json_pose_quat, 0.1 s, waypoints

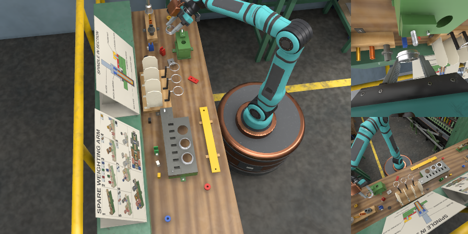R 361 -563 967, 80 -8 -60, 10 100 -1, 52. Camera 975 458 2227, -24 -38 -89, -85 53 0
{"arm": {"position": [0.361, -0.563, 0.967], "rotation": [0.448, 0.042, 0.893, -0.025], "gripper": 0.052}}

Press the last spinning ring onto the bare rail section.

{"arm": {"position": [0.387, -0.508, 0.970], "rotation": [0.450, 0.064, 0.890, -0.030], "gripper": 0.042}}
